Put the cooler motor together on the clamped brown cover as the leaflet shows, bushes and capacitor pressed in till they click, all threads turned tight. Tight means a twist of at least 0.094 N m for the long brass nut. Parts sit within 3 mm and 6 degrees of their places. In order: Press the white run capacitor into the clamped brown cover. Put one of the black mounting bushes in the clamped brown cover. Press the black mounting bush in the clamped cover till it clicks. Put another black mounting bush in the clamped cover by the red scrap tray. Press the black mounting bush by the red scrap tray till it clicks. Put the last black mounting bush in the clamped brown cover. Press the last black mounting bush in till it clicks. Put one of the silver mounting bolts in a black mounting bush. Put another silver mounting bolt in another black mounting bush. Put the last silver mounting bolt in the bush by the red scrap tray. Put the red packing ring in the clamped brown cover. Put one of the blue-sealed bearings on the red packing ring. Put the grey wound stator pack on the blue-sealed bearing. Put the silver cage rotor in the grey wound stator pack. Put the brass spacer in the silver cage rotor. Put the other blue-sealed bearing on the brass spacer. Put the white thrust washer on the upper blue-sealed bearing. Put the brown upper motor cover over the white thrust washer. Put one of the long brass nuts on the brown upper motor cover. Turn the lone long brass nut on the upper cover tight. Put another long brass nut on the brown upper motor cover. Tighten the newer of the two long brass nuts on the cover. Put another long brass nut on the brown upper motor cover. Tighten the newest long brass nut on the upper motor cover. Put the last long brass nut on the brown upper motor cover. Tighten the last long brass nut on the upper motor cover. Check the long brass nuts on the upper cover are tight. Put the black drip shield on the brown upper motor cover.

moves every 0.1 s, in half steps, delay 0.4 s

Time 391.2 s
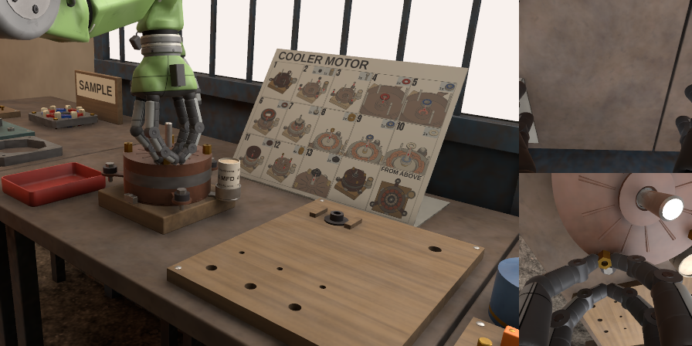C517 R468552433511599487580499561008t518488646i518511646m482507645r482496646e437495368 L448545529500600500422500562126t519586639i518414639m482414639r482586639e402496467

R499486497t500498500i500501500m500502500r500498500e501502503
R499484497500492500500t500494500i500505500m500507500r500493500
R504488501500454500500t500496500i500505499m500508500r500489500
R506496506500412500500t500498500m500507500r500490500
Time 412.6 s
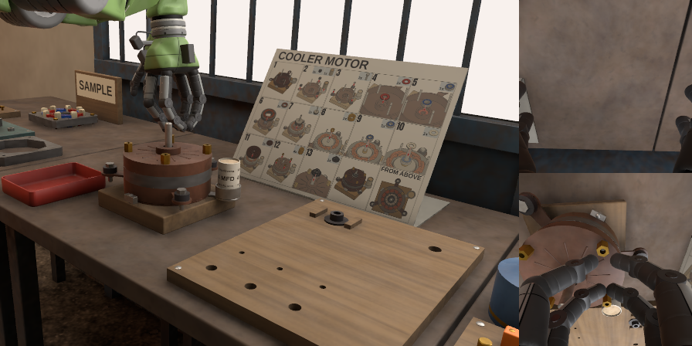C517 R467544466513599489565500576013t518485645i518514645m482509645r482492645e443488397 L448545529501600500422501562126t519586639i518414639m482414639r482586639e402496467

R609524449498500495500i500501500r500499500
R607526448498500495500m500501500r500499500
R607526448498500495500
R609526449498500495500
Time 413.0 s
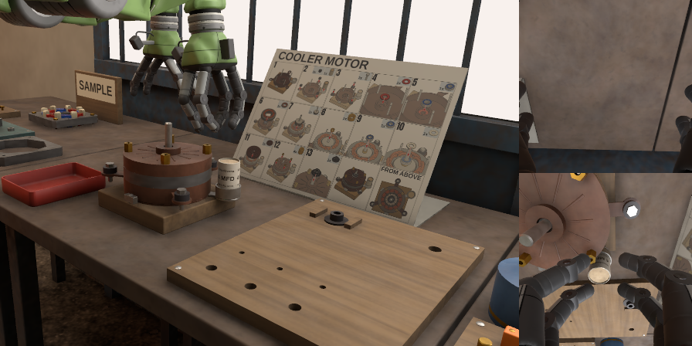C517 R486544457514598487565501576028t518477646i518522646m482521646r482478646e449490393 L448545529501600500422501562126t519586639i518414639m482414639r482586639e402496467

R609526449
R604528452499500496500
R596530455500498494500
R571532466500498494500
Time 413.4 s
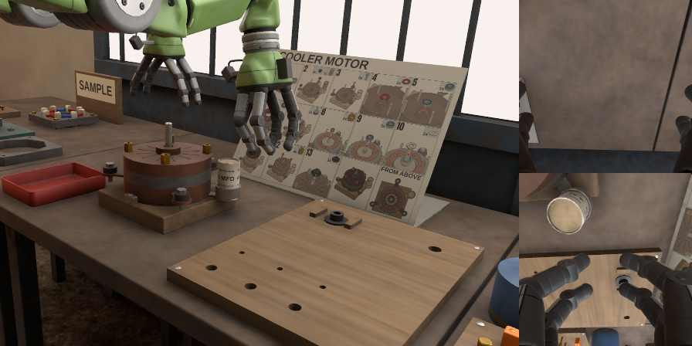C517 R510549446516598485565501576029t519477646i518523646m482523647r482477646e458494391 L448545529501600500422501562126t519586639i518414639m482414639r482586639e402496467

R544530477499500496500
R519520490
hold
R498498499
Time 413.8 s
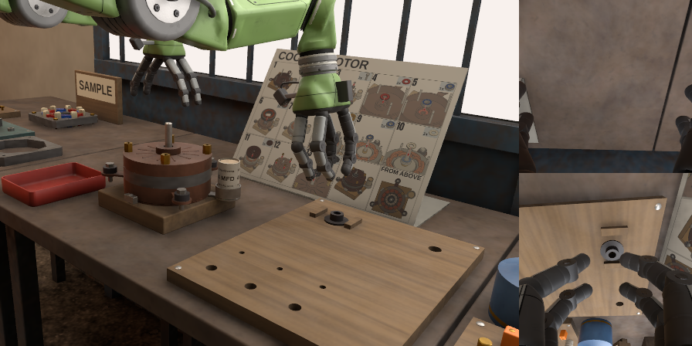C517 R532556436518597484565501576030t519477646i518523646m482523647r482477646e468495390 L448545529501600500422500562126t519586639i518414639m482414639r482586639e402496467

hold
R499504497
R499522497
R497542497
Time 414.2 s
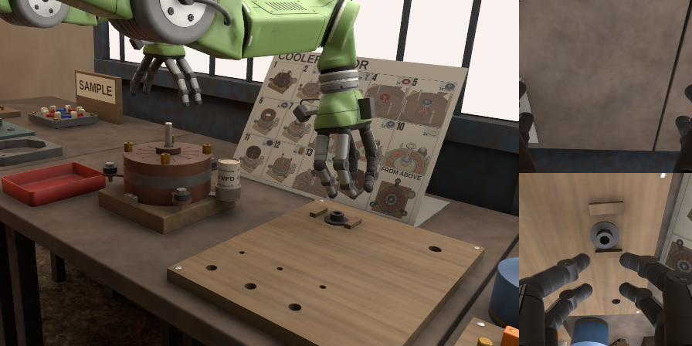C517 R539560433519597483565501576030t519477646i518523646m482523647r482477646e471495390 L448545529501600500422500562126t519586639i518414639m482414639r482586639e402496467

R497546497501500498500
R499542497
R498524499
hold
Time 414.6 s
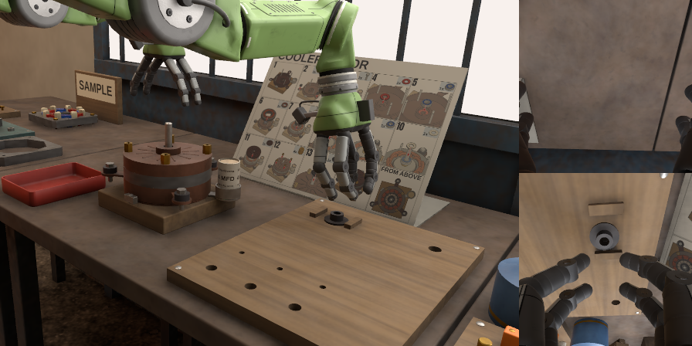C517 R539564433519597483565500576030t519477646i518523646m482523647r482477646e471497390 L448545529501600500422500562126t519586639i518414639m482414639r482586639e402496467

hold
R499498497
Rt500503500i500498500m500497500r500502500
R499500497t500505500i500496500m500495500r500505500
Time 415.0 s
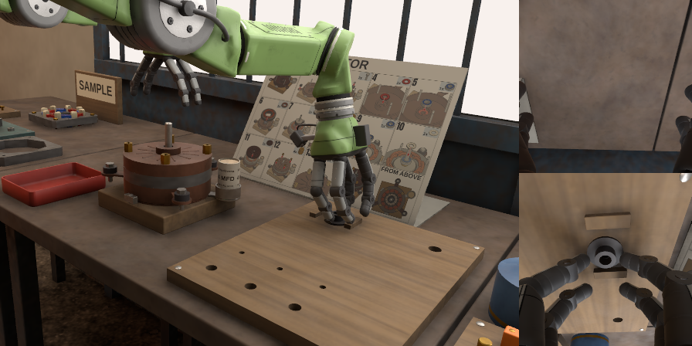C517 R538571433520597483565500576030t519477646i518523646m482523647r482477646e471498390 L448545529501600500422500562126t519586639i518414639m482414639r482586639e402496467

Ri500496500m500495500
R499500497t500505500i500496500m500495500r500505500
Rt499500500i500501500m500495500r500505500
Rm500495500r500505500
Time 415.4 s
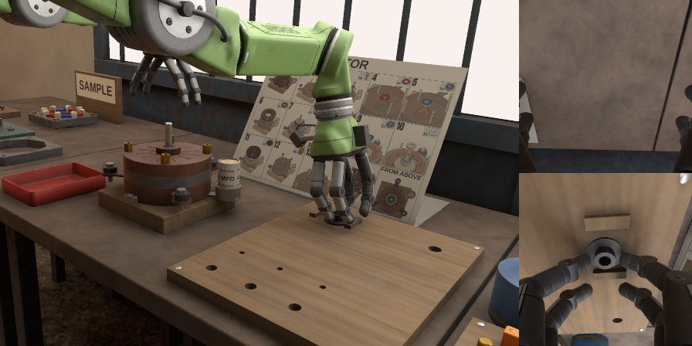C517 R538571433520597483565500576027t519479646i518522646m482522647r482478646e471498390 L448545529501600500422500562126t519586639i518414639m482414639r482586639e402496467

Rt500499500m500495500r500505500
Rm500495500r500505500
Rm500495500r500505500
Rm500495500r500505500
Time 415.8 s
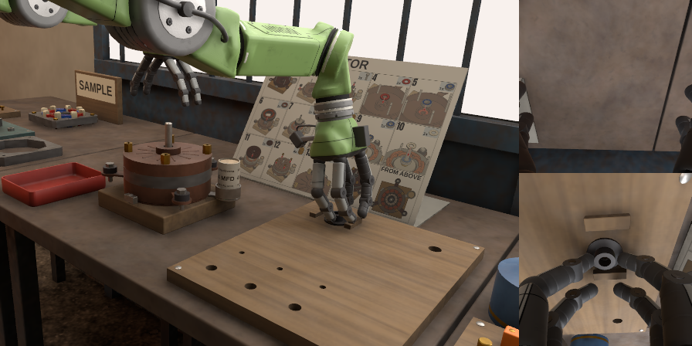C517 R538571433520597483565500576023t518481647i518521647m482515647r482485646e471498390 L448545529501600500422500562126t519586639i518414639m482414639r482586639e402496467

Rm500495500r500505500
Rm500495500r500505500
Rt500503499i500497499m500497499r500503499
Rt500507498i500491498m500492496r500507496
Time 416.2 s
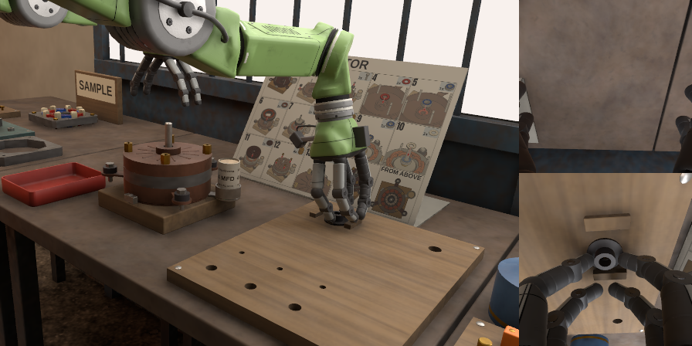C517 R538571433520597483565500576024t518481647i518521646m482509647r482491647e471498390 L448545529501600500422500562126t519586639i518414639m482414639r482586639e402496467

Rt500505500i500496500m500497499r500503499
Rt500503499i500497499m500495498r500505498
Rt500506497i500491497m500490496r500510496
Rt500509496i500486495m500485493r500514493
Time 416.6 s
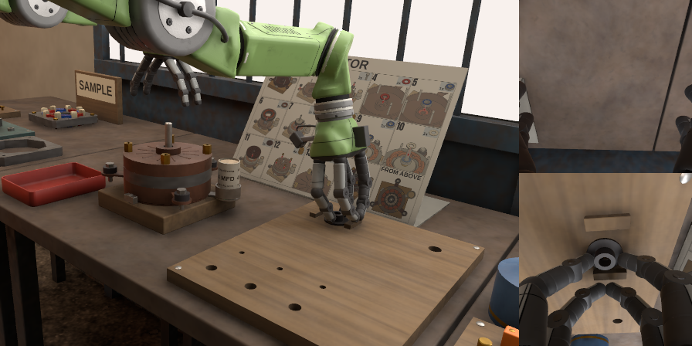C517 R538571433520597483565500576022t518482647i518520646m482506647r482493647e471498390 L448545529501600500422500562126t519586639i518414639m482414639r482586639e402496467

hold
R499498497
R499486497
R494472498
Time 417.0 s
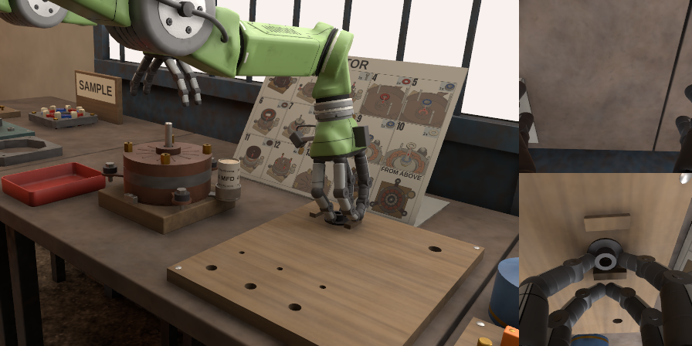C517 R538571433520597483565500576022t518483646i518521647m482505647r482494646e471498390 L448545529501600500422500562126t519586639i518414639m482414639r482586639e402496467

R473454503
R447444507e467504491
R421440513e455508490
R402442519
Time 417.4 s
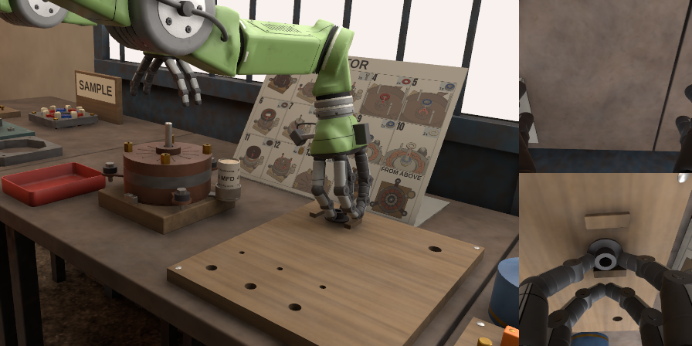C517 R538569433520597483565500576022t518483646i518521647m482505647r482494646e471498390 L448545529501600500422500562126t519586639i518414639m482414639r482586639e402496467

R393444520
R392448519
R392448519
R391448521
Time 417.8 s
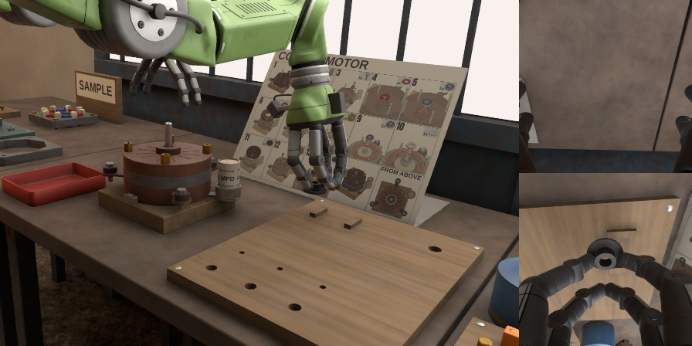C517 R526558435521596484565499576022t518483646i518521647m482505647r482494646e464499387 L448545529500600500422500562126t519586639i518414639m482414639r482586639e402496467

R392448519
R392450519499500504500
R393450520
R400452518
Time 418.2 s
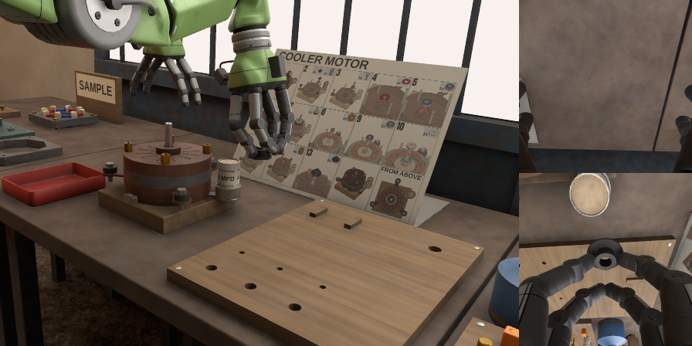C517 R500545441521596484565499576022t518483646i518520647m482505647r482494646e450496384 L448545529500600500422500562126t519586639i518414639m482414639r482586639e402496467

R419462514
R442474509
R469486504
hold
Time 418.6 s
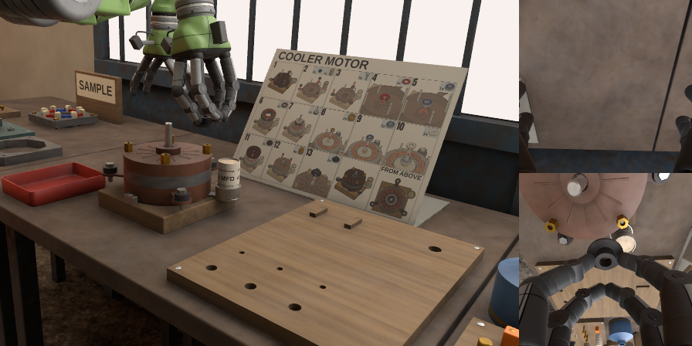C517 R480535445521597484564499577022t518483646i518520647m482505647r482494646e444491383 L448545529500600500422500562126t519586639i518414639m482414639r482586639e402496467

hold
hold
R490516505503500503500
R481532512506502506500
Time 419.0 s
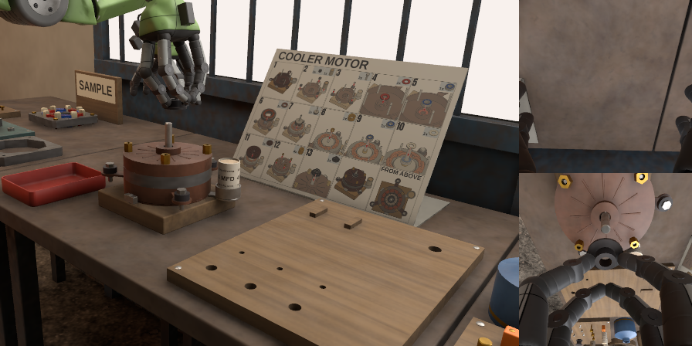C517 R470531447520597483565500576022t518483646i518520647m482505647r482494646e440485384 L448545529501600500422500562126t519586639i518414639m482414639r482586639e402496467

R485534512507502505500
R492526504
R496522499
R499522497
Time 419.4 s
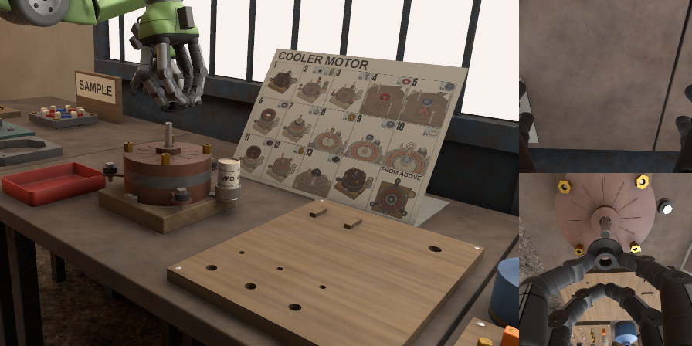C517 R468533448518597484565500576022t518483646i518520647m482505647r482494646e440486384 L448545529501600500422500562126t519586639i518414639m482414639r482586639e402496467

R501526498e500524500 Le502498501
R499530496
R499532496
R499530497
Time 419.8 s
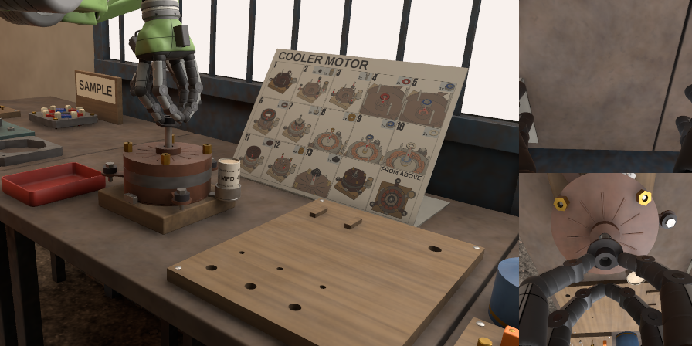C517 R467540450517598486565499576022t518483646i518521647m482505647r482494646e439489384 L448545529501600500422500562126t519586639i518414639m482414639r482586639e402496467

R499520497
hold
hold
hold
